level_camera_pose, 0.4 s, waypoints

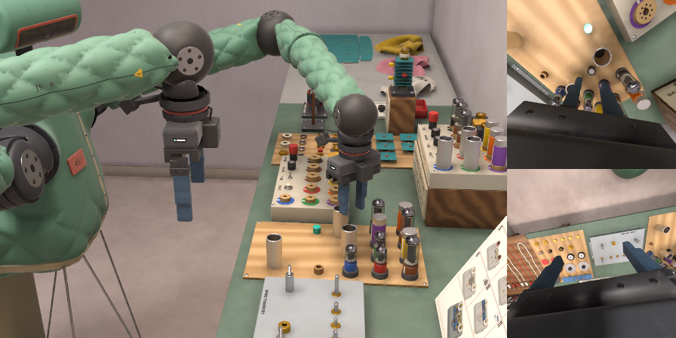R -103 447 879, 0 100 0, 7 0 100, 110. L 192 694 1284, 0 100 0, 84 0 54, 34. Base. Camera 793, -1 42 91, 100 3 0
R474612470500600500507500600110 L548673571500600500584500554034 B500500500

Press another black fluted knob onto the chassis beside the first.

L548675571500600500584500554034
